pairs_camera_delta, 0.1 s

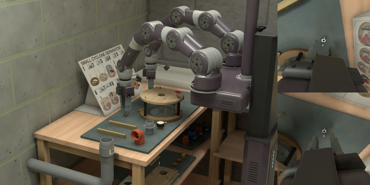R 68 -17 2446, 1 94 33, 4 -33 94, 36. L -65 76 2215, 1 94 34, -52 -29 81, 36. Base. Camera 876, 0 -94 -34

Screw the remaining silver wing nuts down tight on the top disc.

R: position x=-1 y=+9 z=+5 rotation rx=+0.4 ry=+0.6 rz=+0.8 | L: position x=+0 y=+0 z=-1 rotation rx=+0.1 ry=+0.1 rz=+0.0 | base forward=+0 left=+0 turn_left=+0.0
